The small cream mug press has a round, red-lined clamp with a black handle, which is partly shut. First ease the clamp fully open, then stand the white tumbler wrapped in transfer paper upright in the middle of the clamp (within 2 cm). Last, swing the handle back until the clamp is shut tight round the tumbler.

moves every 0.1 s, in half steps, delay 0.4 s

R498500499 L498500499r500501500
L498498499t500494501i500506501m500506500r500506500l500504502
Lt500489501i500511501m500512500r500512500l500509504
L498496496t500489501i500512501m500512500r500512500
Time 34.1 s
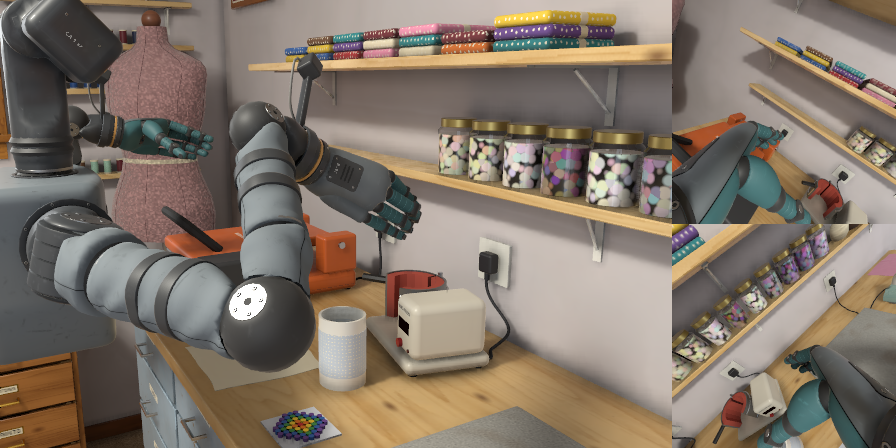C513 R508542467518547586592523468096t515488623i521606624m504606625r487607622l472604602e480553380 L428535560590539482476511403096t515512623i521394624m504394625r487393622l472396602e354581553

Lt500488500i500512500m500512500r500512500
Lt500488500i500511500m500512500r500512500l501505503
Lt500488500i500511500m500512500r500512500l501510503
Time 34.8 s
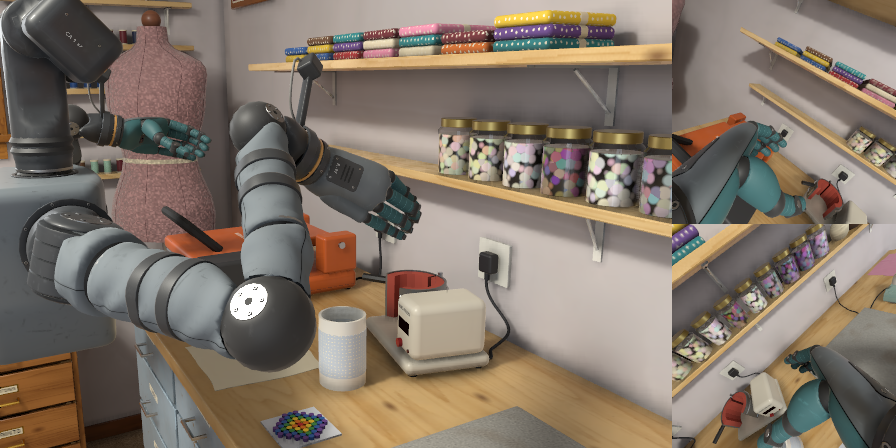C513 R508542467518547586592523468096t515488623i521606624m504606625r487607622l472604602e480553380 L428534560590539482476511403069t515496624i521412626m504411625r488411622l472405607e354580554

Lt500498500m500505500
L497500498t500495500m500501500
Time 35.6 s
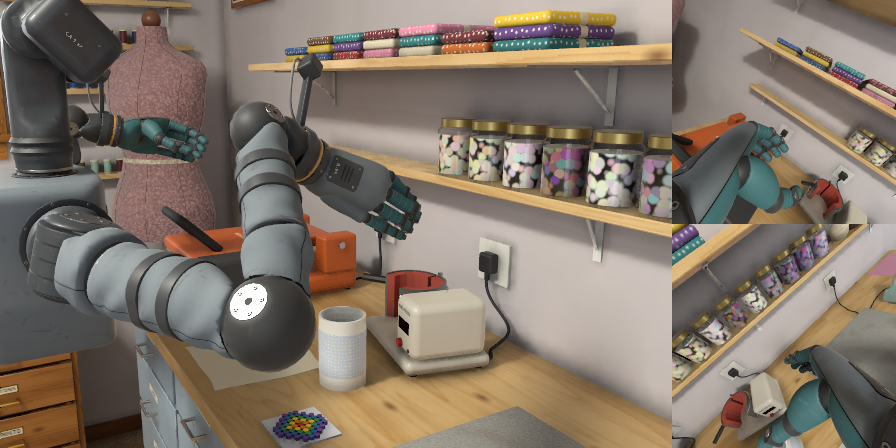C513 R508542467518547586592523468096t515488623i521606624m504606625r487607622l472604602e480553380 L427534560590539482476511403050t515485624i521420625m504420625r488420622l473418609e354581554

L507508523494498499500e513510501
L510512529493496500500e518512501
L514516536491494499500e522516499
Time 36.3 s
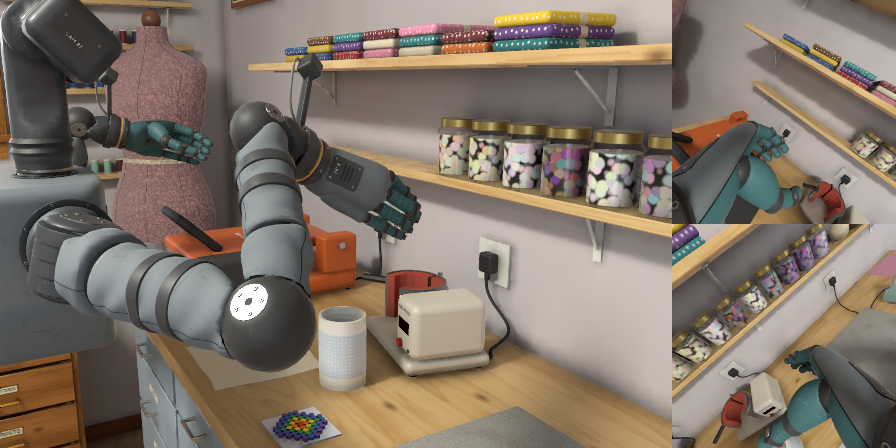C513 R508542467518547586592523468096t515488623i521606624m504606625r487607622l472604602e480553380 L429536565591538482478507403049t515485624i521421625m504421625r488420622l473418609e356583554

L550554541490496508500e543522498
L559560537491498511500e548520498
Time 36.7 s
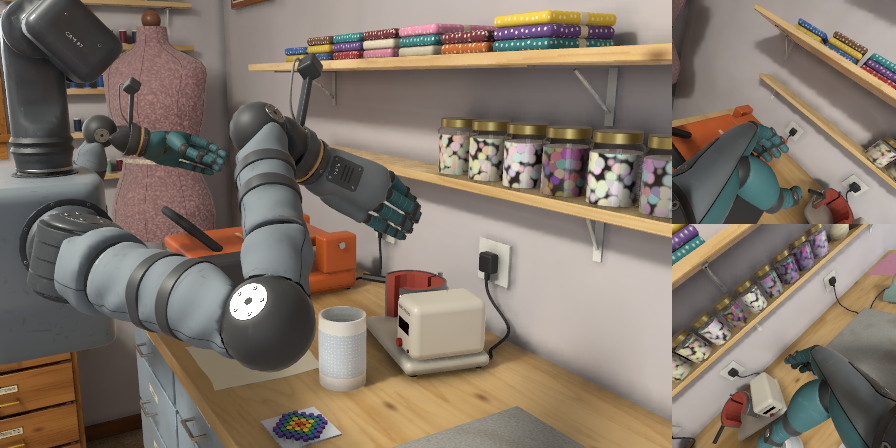C513 R508542467518547586592523468096t515488623i521606624m504606625r487607622l472604602e480553380 L436543576591538483482498402049t515485624i521421625m504421625r488420622l473418609e363587553

L583572509498502522500e561512494
L587572498504504525500e564508494
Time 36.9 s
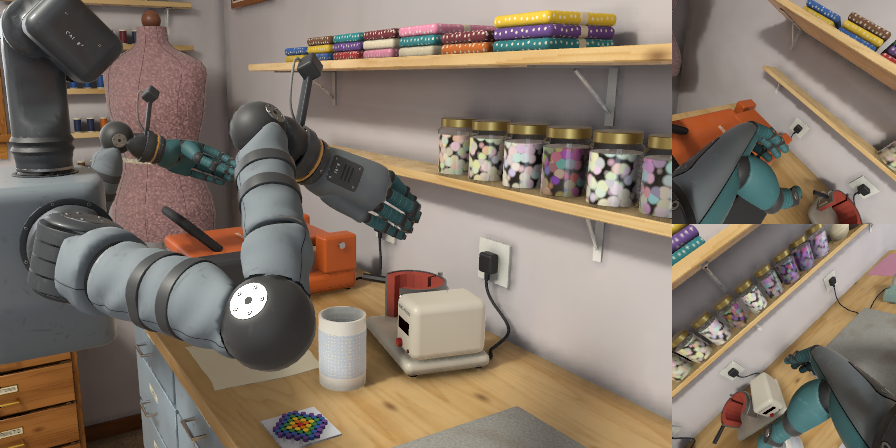C513 R508542467518547586592523468096t515488623i521606624m504606625r487607622l472604602e480553380 L440547579590540483483495402049t515485624i521421625m504421625r488420622l473418609e368589553

L590568486508506526500e565504492
L590562477514508527500e566500490
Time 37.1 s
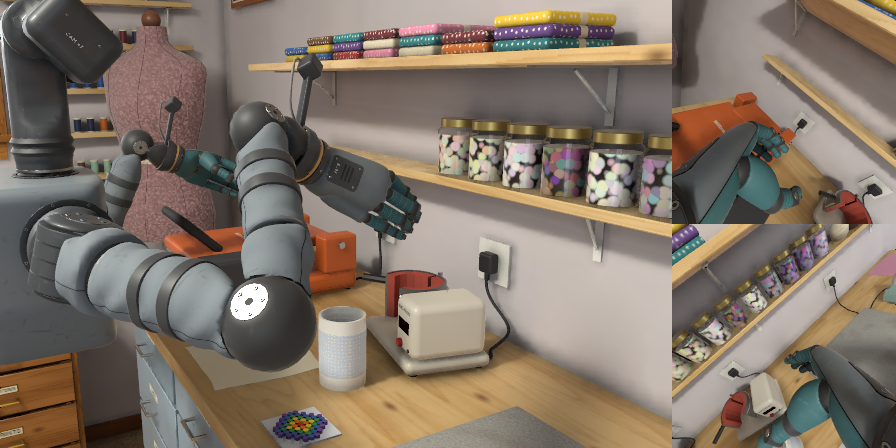C513 R508542467519547586592523468096t515488623i521606624m504606625r487607622l472604602e480553380 L449556584587545481484490402049t515485624i521421625m504421625r488420622l473418609e374591553

L587556470518510529500e567496489
L584548464522510529500e567492489
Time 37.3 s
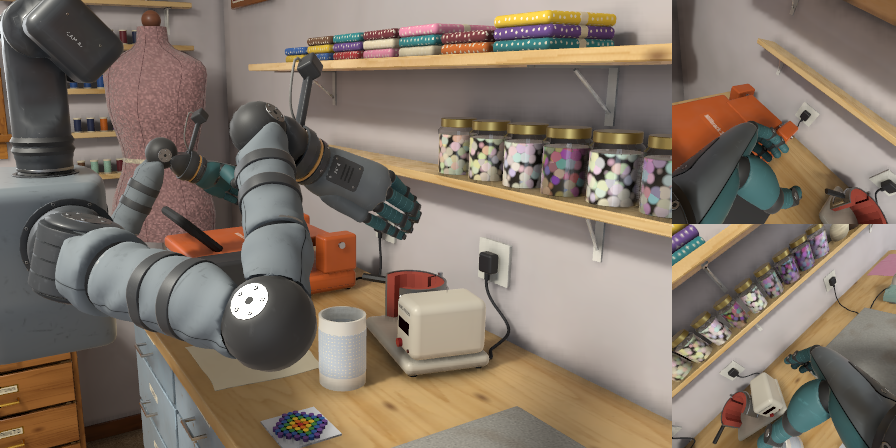C513 R508542467519547586592523468096t515488623i521606624m504606625r487607622l472604602e480553380 L459565586583552480484487402049t515485624i521421625m504421625r488420622l473418609e380592552

L579540461528512528500e564488487
R497498498 L573530459531512526500
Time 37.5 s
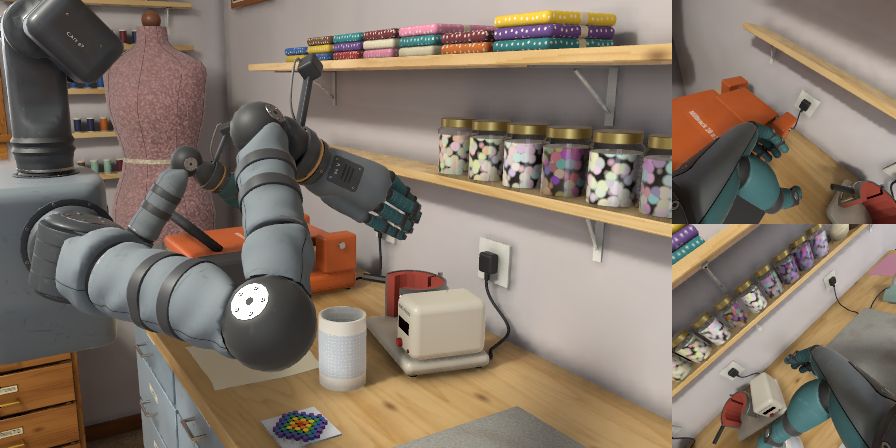C513 R508542467519547586592523468096t515488623i521606624m504606625r487607622l472604602e480553380 L469573585577561479483488402049t515485624i521421625m504421625r488420622l473418609e387593551

L564522459532512524500
L556516461533512522500
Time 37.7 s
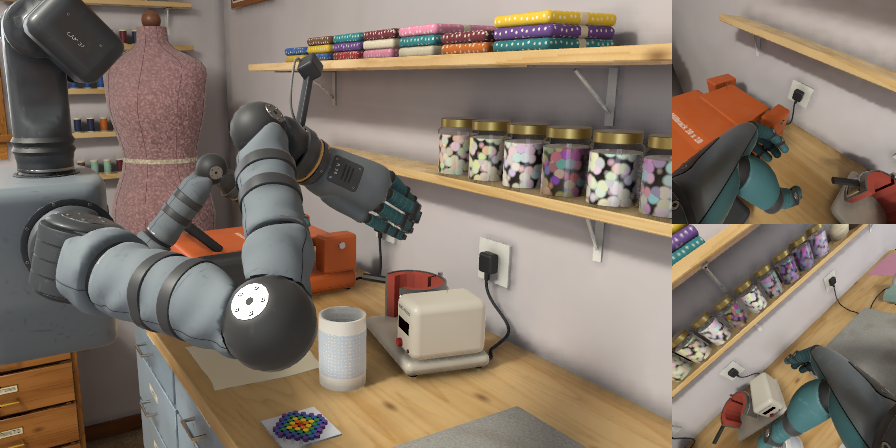C513 R508542467519547586592523468096t515488623i521606624m504606625r487607622l472604602e480553380 L476579582571568480481492402049t515485624i521421625m504421625r488420622l473418609e395592550

L551508465534512520500
L544502468534510518500
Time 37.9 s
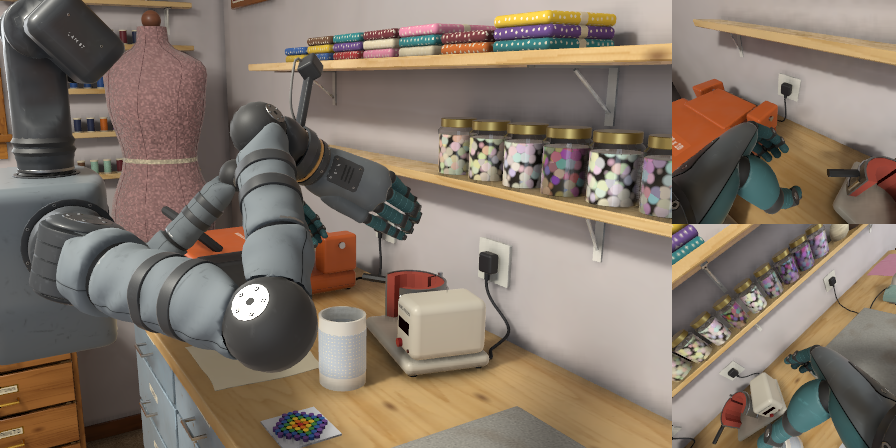C513 R508542467519547586592523468096t515488623i521606624m504606625r487607622l472604602e480553380 L487585577559579485476500403049t515485624i521421625m504421625r488420622l473418609e402591549

L537496473530508516500
L529492478528508512500e530480492
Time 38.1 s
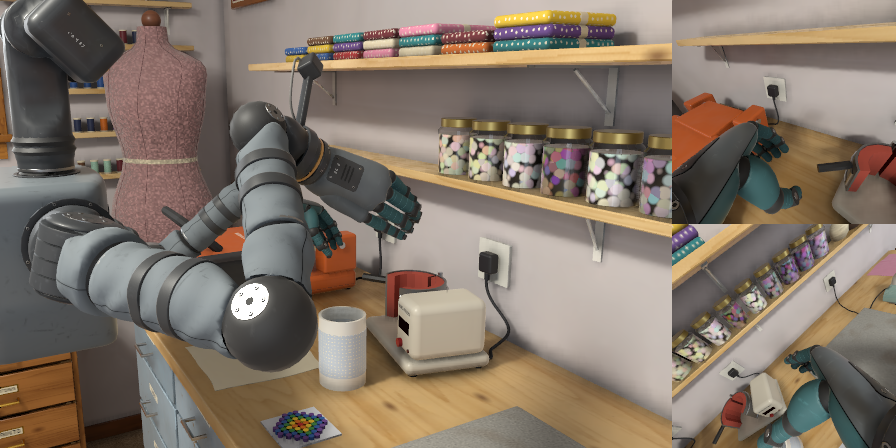C513 R508542466519547586592523468096t515488623i521606624m504606625r487607622l472604602e480553379 L493588574553585491472508404049t515485624i521421625m504421625r488420622l473418609e408589547

L523492481524506510500e524482495
L518492485519504507500
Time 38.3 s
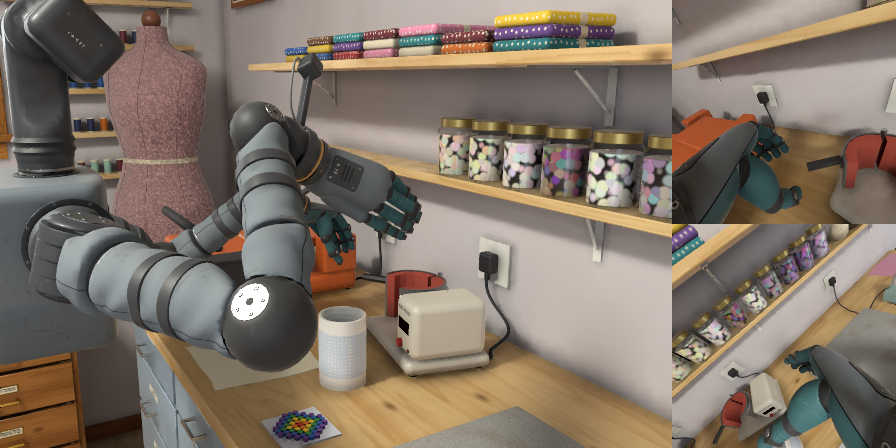C513 R508542466518547586592523468096t515488623i521606624m504606625r487607622l472604602e480553379 L501590570543590503465520408049t515485624i521421625m504421625r488420622l473418609e413587545

L511494490516504505500
L506496494510504503500
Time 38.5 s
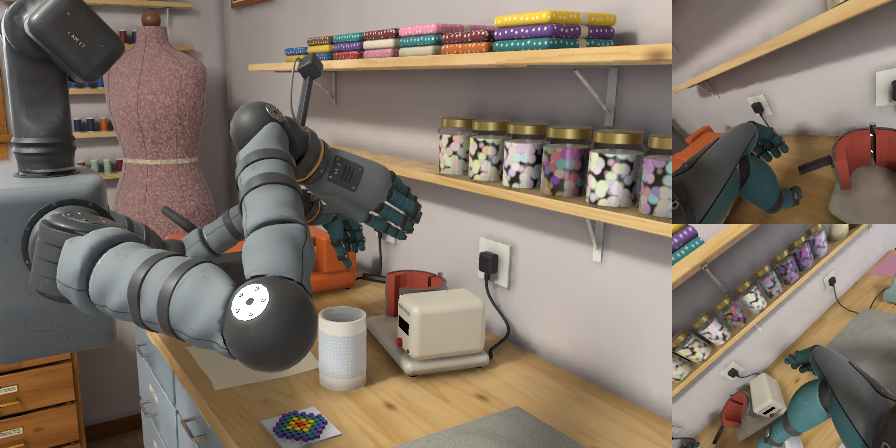C513 R508542466518547586592523468096t515488623i521606624m504606625r487607622l472604602e480553379 L505590567537592513460528413049t515485624i521421625m504421625r488420622l473418609e417586543

hold
L497498501
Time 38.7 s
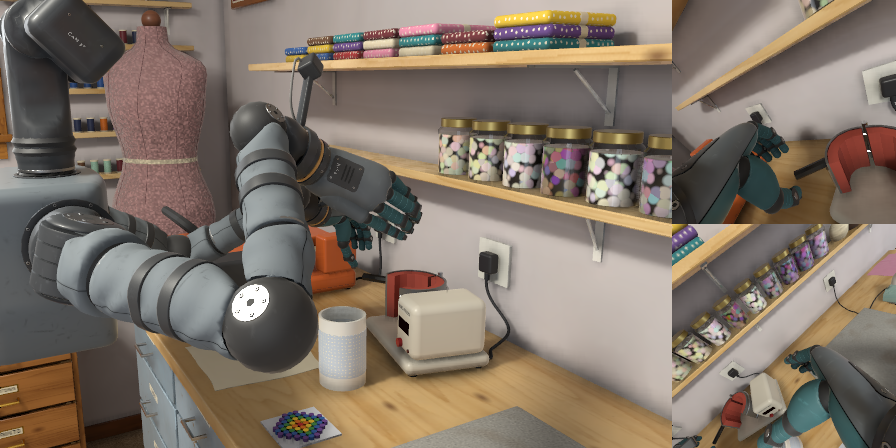C513 R508542466518547586592523468096t515488623i521606624m504606625r487607622l472604602e480553380 L508589565534592521457535417049t515485624i521421625m504421625r488420622l473418609e420584543

hold
hold
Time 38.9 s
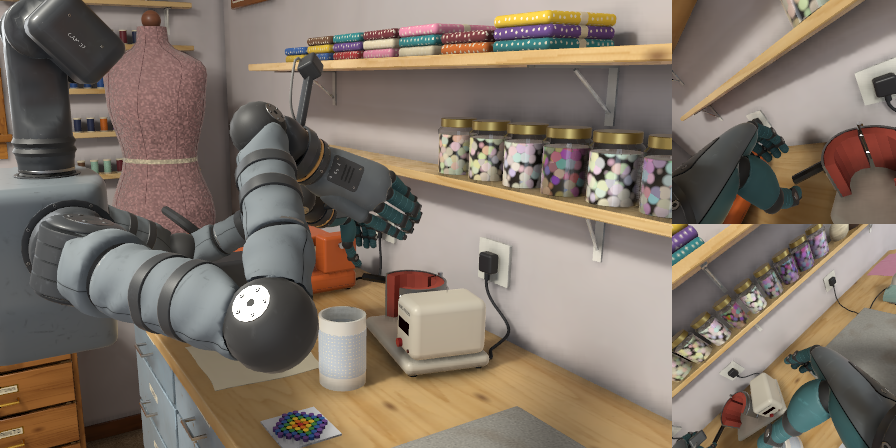C513 R508542466518547586592523468096t515488623i521606624m504606625r487607622l472604602e480553380 L510588564532591527455540420049t515485624i521421625m504421625r488420622l473418609e421583542

hold
hold
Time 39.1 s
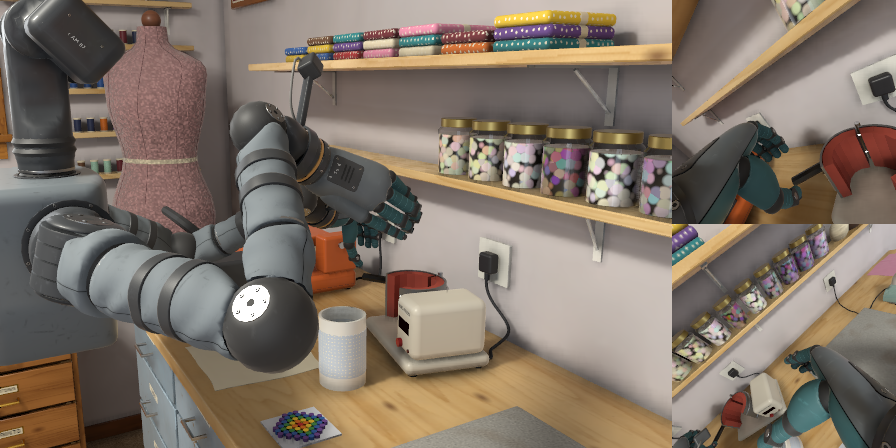C513 R508542466518547586592523468096t515488623i521606624m504606625r487607622l472604602e480553380 L510588564532591528454540421049t515485624i521421625m504421625r488420622l473418609e422582542

L495498501
hold
L496500502
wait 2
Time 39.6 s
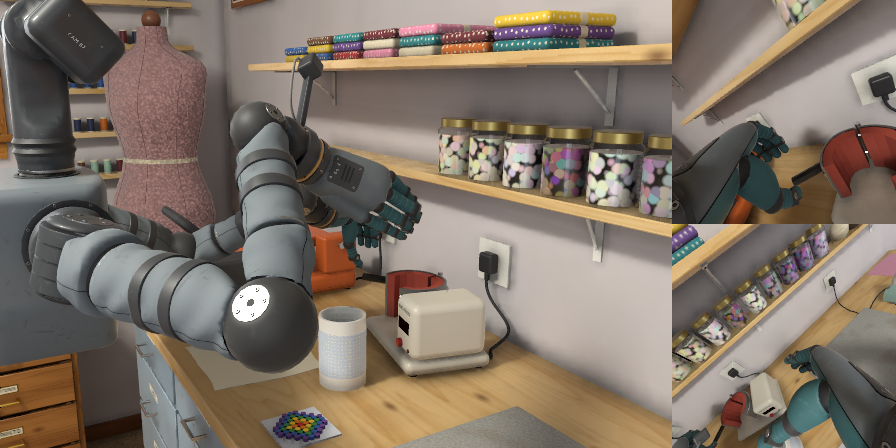C513 R508542466518547586592523468096t515488623i521606624m504606625r487607622l472604602e480553380 L510588564532591527454540421049t515485624i521421625m504421625r488420622l473418609e422582542

L501510505t500497500i500502500m500503500r500503500l500503500
L506524510t500495500i500505500m500505500r500505500l500505500
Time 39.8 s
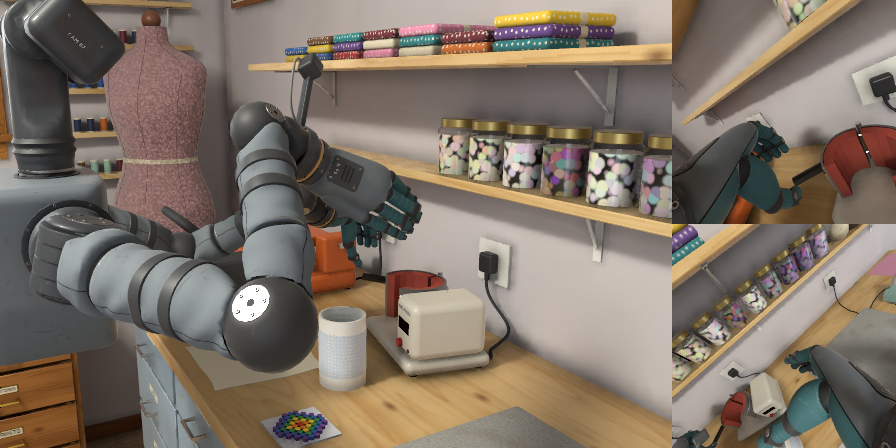C513 R508542466518547586592523468096t515488623i521606624m504606625r487607622l472604602e480553380 L510588564532591527454540421049t515485624i521421625m504421625r488420622l473418609e422582542

L509534512500502500500m500505500r500505500l500505500
L510538515t500496500i500504500m500505500r500505500l500505500
L510536515501502498500t500496500i500504500m500505500r500505500l500505500
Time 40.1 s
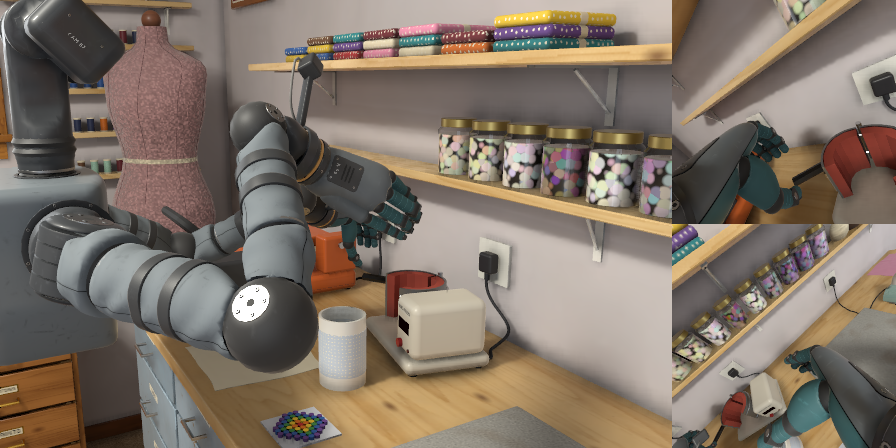C513 R508542466518547586592523468096t515488623i521606624m504606625r487607622l472604602e480553380 L510588564532591527454540421049t515485624i521421625m504421625r488420622l473418609e422582542

L509532512t500496500i500504500m500505500r500505500l500505500
L508528510t500496500i500504500m500505500r500505500l500505500
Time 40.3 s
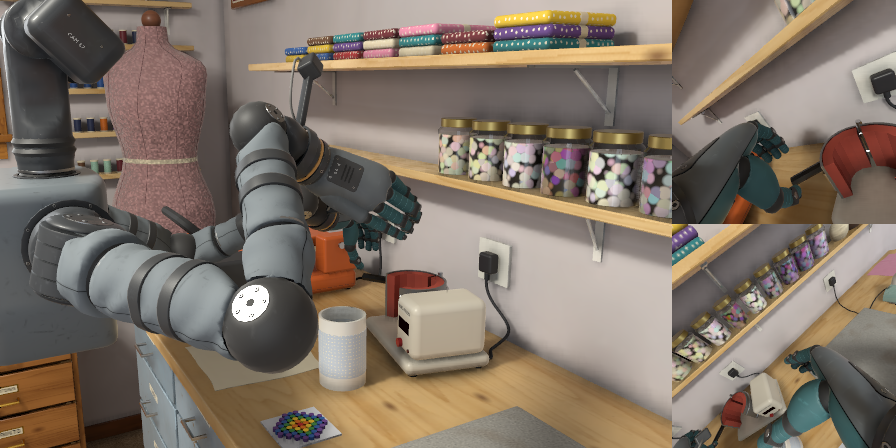C513 R508542466518547586592523468096t515488623i521606624m504606625r487607622l472604602e480553380 L511590565532591527454540421045t515483624i521423625m504423625r488422622l473420609e421583542

L505524508t500496500i500504500m500505500r500505500l500505500
L503520506t500496500i500504500m500505500r500505500l500505500
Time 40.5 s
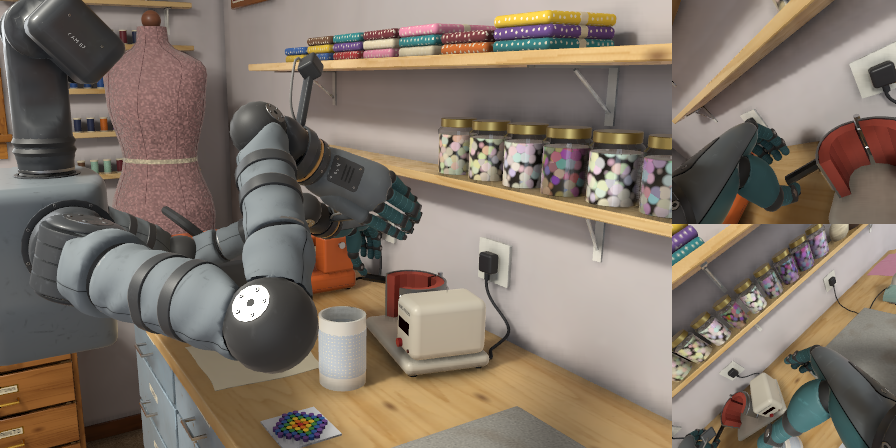C513 R508542466518547586592523468096t515488623i521606624m504606625r487607622l472604602e480553380 L512595567532591527453540421040t515481624i521426625m504426625r488425622l473423609e421584541

L503514506t500495500i500504500m500505500r500505500l500505500
L502506508500504500500t499495500i500504500m500505500r500505500l500505500
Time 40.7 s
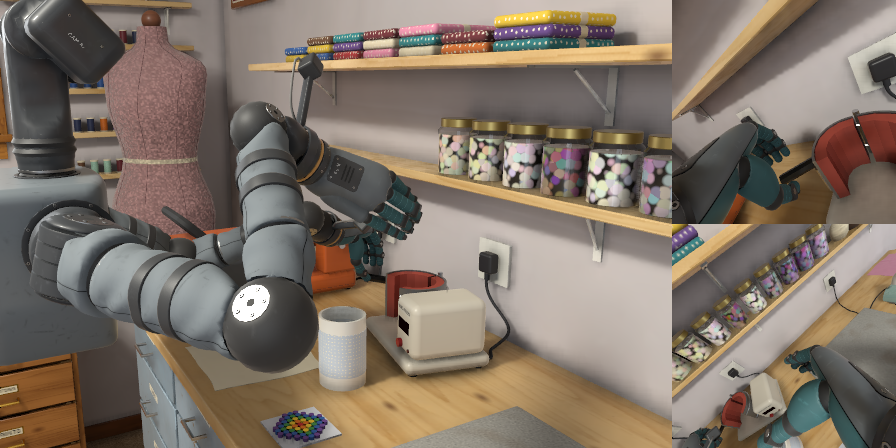C513 R508542466518547586592523468096t515488623i521606624m504606625r487607622l472604602e480553380 L514599568533591527453541422034t515478625i521429625m504429625r488428622l473427609e421585541

L501500510500510500500t499495500i500504500m500505500r500505500l500505500
L502498515500516500500t500495500i500504500m500505500r500505500l500505500
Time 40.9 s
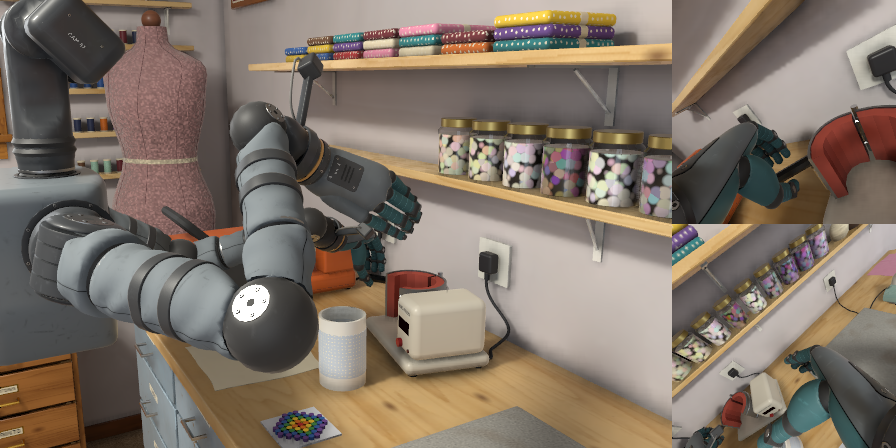C513 R508542466518547586592523468096t515488623i521606624m504606625r487607622l472604602e480553380 L515601569533590527453541422030t515476625i521431625m504432625r488431622l473430609e421586540

L506498522500520500500t500500499i500504500m500505500r500505500l500505500
L508498526500522500500t500500499i500504500m500505499r500505500l500505500
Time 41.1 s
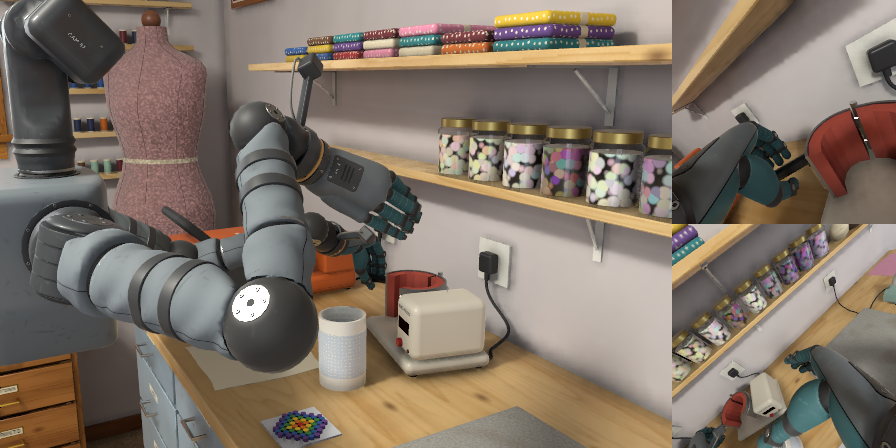C513 R508542466518547586592523468096t515488623i521606624m504606625r487607622l472604602e480553380 L516603570533590527453541422024t516474625i521433625m504436625r488434622l473433609e421586540

L511498525501524498500i500504500m500506499r500505500l500505500
L511498525501524498500t500499500i500504500m500505500r500505500l500505500
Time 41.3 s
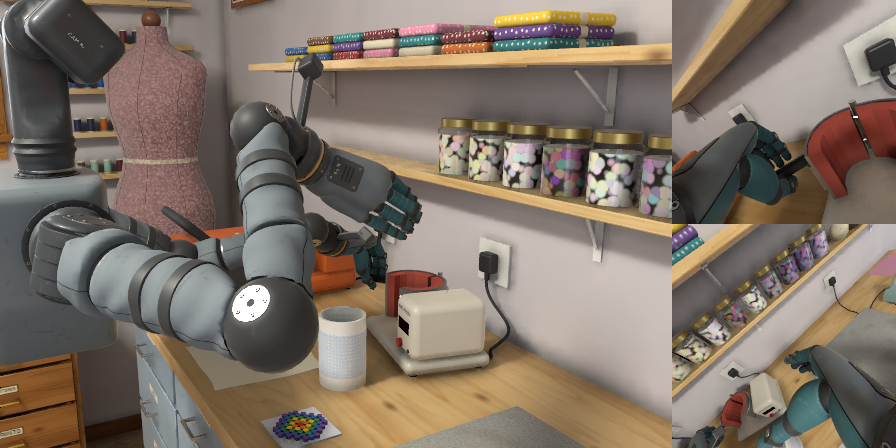C513 R508542466518547586592523468096t515488623i521606624m504606625r487607622l472604602e480553380 L516604571533591526450540423019t515472625i521436625m504439626r488437622l473436609e421585541

L512498523498522499500t500499500i500505500m500504500r500505500l500505500
L513498522498522499500i500505500m500503500r500504500
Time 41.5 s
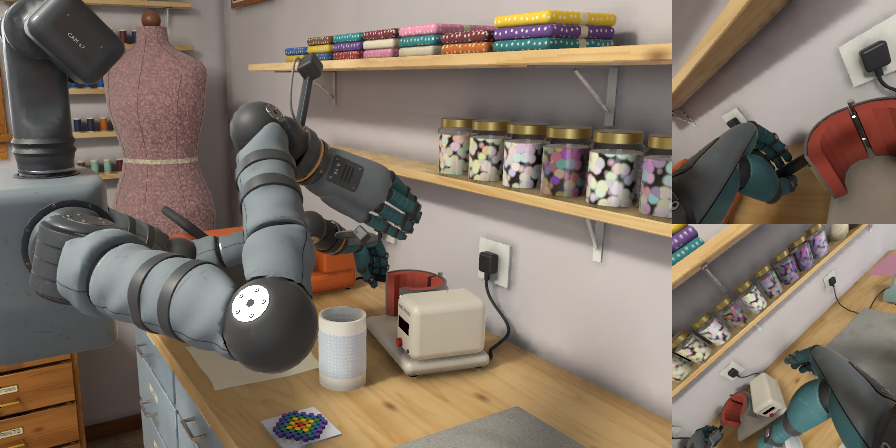C513 R508542466518547586592523468096t515488623i521606624m504606625r487607622l472604602e480553380 L517604573535591523444540427016t515471625i521438625m504442626r488440622l472439609e420585542

L512498519501522498500i500505500m500502500
L510498515500518500500i500505500
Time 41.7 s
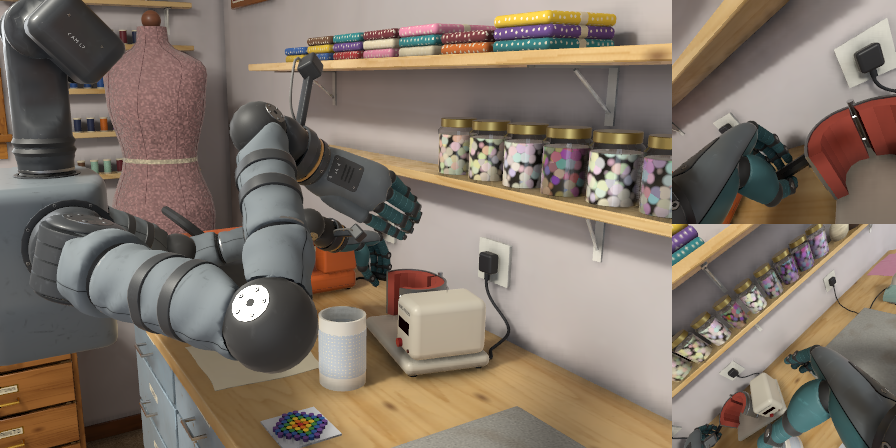C513 R508542466518547586592523468096t515488623i521606624m504606625r487607622l472604602e480553380 L519604575537591520438540433015t515473624i521441625m504445625r488444622l472442609e419583544

L506498513500514500500t500493499i500501499r500503500l500503500
L507498509501512498500t501488497i500502498m500501499
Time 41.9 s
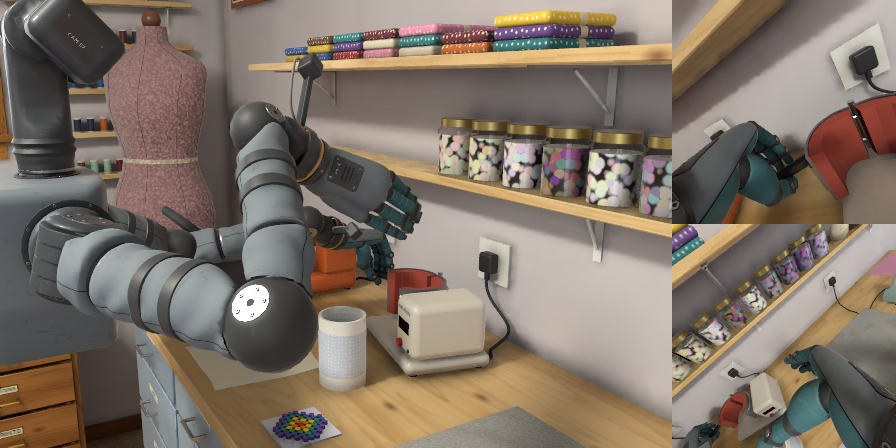C513 R508542466518547586592523468096t515488623i521606624m504606625r487607622l472604602e480553380 L520604577538591518433540437013t515473624i521442625m504447625r488446622l472444609e419581546

L503498506501508498500t501483495i500504497m500502498
Lt501485496i499506497
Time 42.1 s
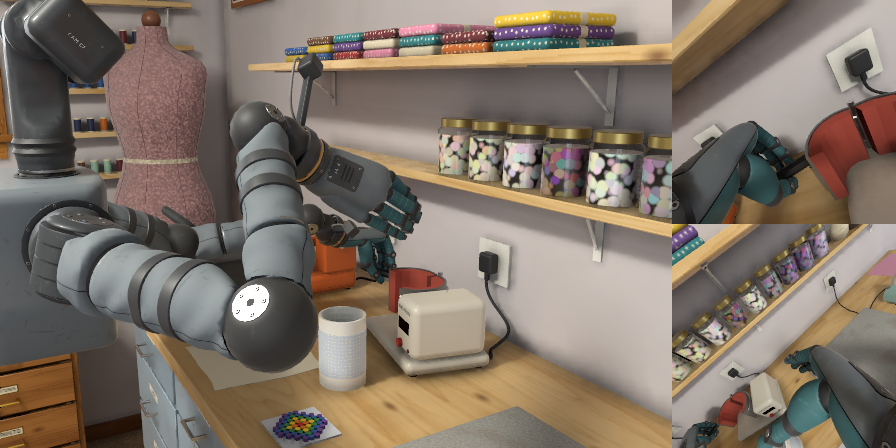C513 R508542466518547586592523468096t515488623i521606624m504606625r487607622l472604602e480553380 L523604580540591513427540445010t515473625i521446625m504449625r488449622l472447609e419579547

Li499508497m500503498r500502500l500502500
Lm500503499
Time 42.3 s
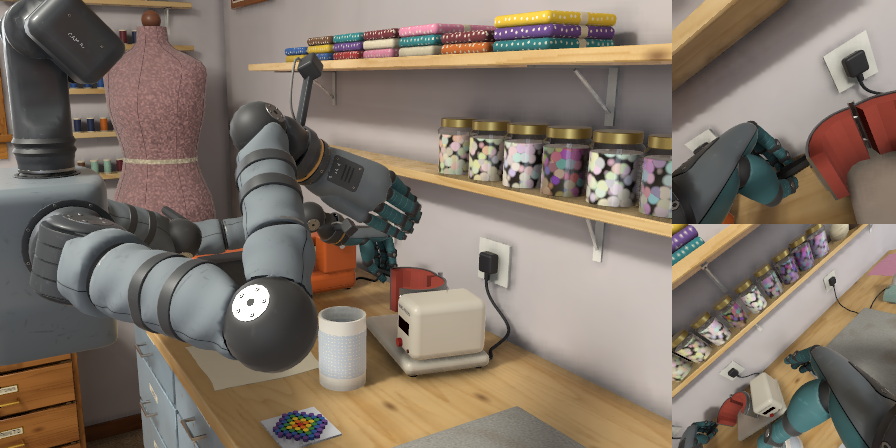C513 R508542466518547586592523468096t515488623i521606624m504606625r487607622l472604602e480553380 L524604582541591511424540449009t515473625i521448625m504450625r488449622l472447609e421577547

hold
Lr500501499
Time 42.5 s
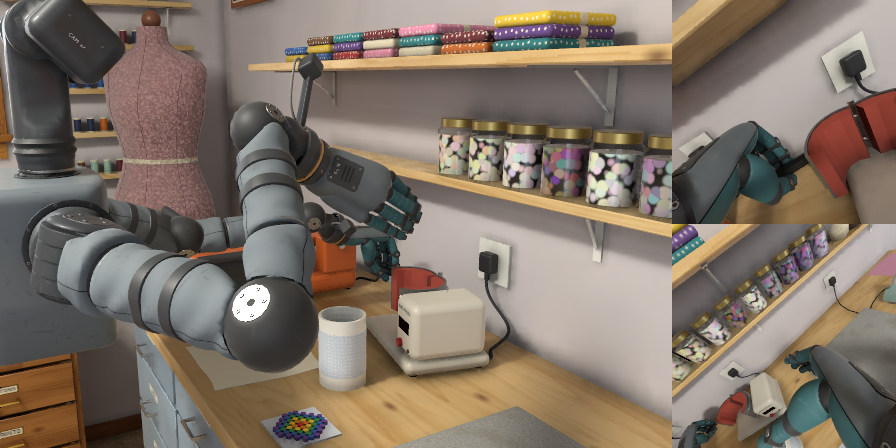C513 R508542466518547586592523468096t515488623i521606624m504606625r487607622l472604602e480553380 L525604583541591510422540452005t516468624i521447624m504450624r488451622l472449609e421576547

Lr501503498
L495492497
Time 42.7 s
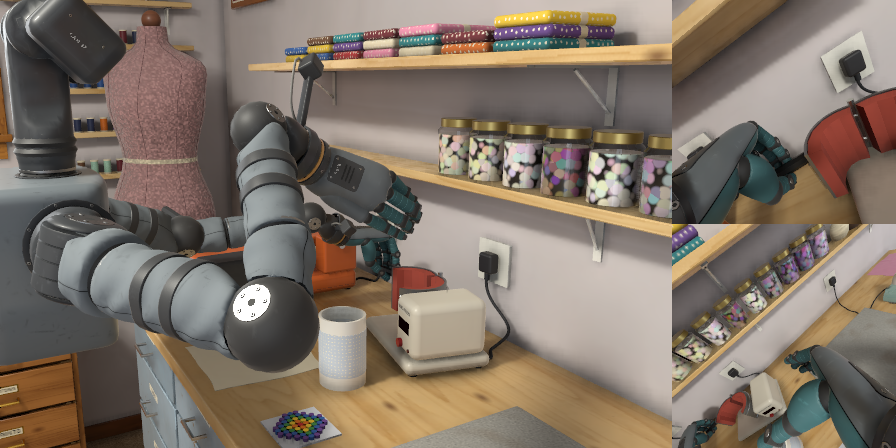C513 R508542467518547586592523468096t515488623i521606624m504606625r487607622l472604602e480553380 L525604583541591510422541452004t516468624i521448624m504450624r487451622l472450609e421576547

L496488495
hold
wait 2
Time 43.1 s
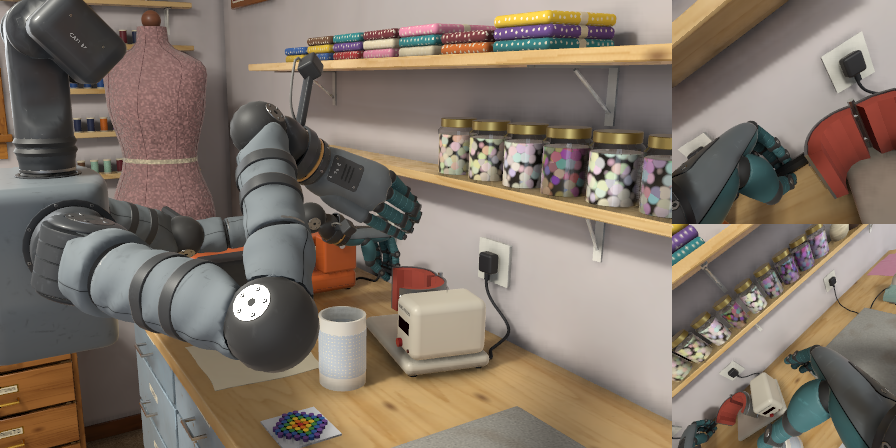C513 R508542466518547586592523468096t515488623i521606624m504606625r487607622l472604602e480553379 L525604583542590510422541452004t516468624i521448624m504451624r487452622l472451609e421576547

L495490497t500489497i500505498r500501499
L494490499t500496499i500502499m500501499r500501500
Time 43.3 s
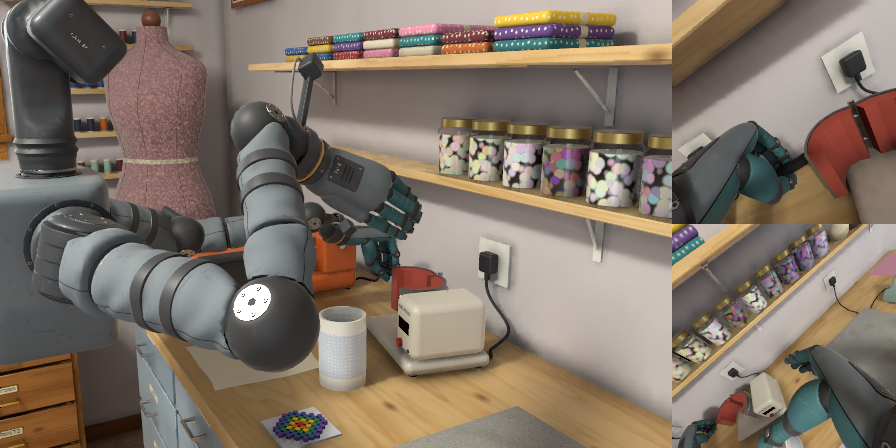C513 R508542467518547586592523468096t515488623i521606624m504606625r487607622l472604602e480553379 L525604583541591510422540452004t515468624i521448624m504451624r488452622l472451609e421576547

L492474498t500501500i500499500m500499500r500499500l500499500e503482506
L489452496t500501500i500499500m500498500r500499500l500498500
L483428493t500499499i500498500m500498500r500498500l500497500
L481422482497500501500t500496499i500497500m500498500r500498499l500497500
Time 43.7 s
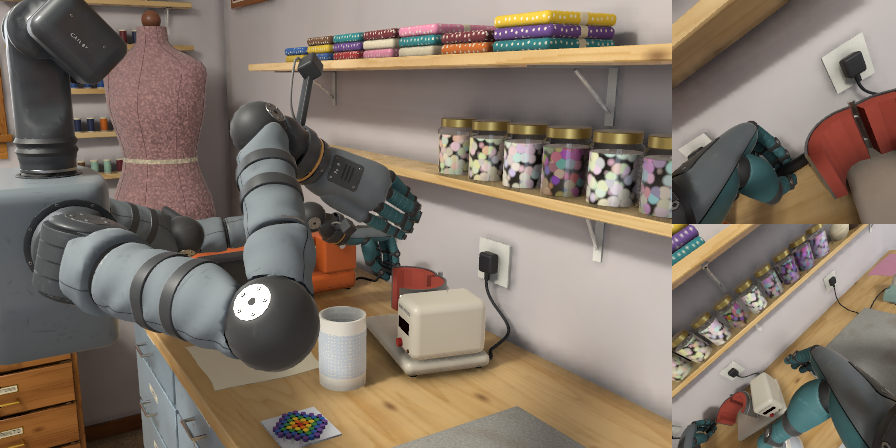C513 R508542467518547586592523468096t515488623i521606624m504606625r487607622l472604602e480553379 L525604583542590510422541452004t515469624i521448624m504451624r488452622l472451609e421576547

L475448455492498505500t500505500i500490501m500488501r500489500l500488501
L472468430491496504500t500511500i500484501m500483500r500479500l500479500
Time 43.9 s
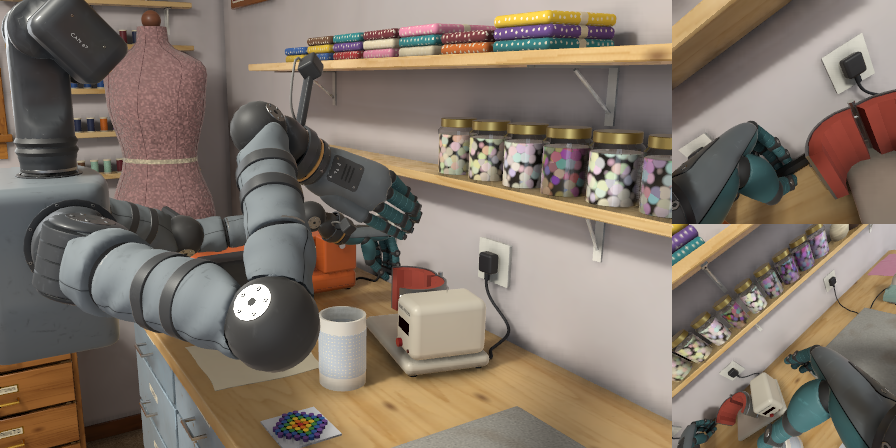C513 R508542467518547586592523468096t515488623i521606624m504606625r487607622l472604602e480553379 L525603582542590510422541452008t515472625i521447625m504450625r487452622l472451609e421575548

L469486412487496502500t500515500i500480501m500479500r500475501l500480500
L466496403486496504500t500517500i500480500m500480500r500477500l500479500
